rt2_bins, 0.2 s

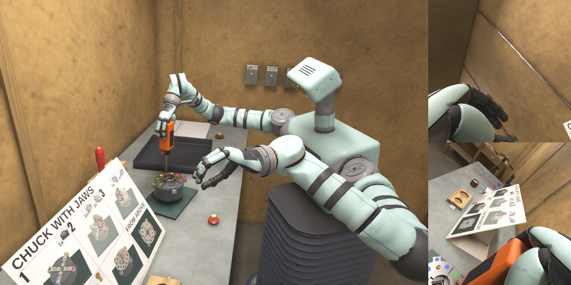R 605 -182 265, 3 10 -99, 64 76 10, 35, tips 10 7 104, 16 55 105, 1 55 106. L 593 319 385, 81 12 -58, -54 -25 -81, 20, tips 13 -23 105, 17 -56 105, 3 -55 105. Base. Camera 711 770 678, -26 -87 -41, -96 26 6

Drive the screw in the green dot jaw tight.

0 128 128 132 128 129 136 191 128 128 128 128 128 128 128 128 128 128 128 128 128 128 128 192 128 128 128 128 128 128 128 128 128 128 128 128
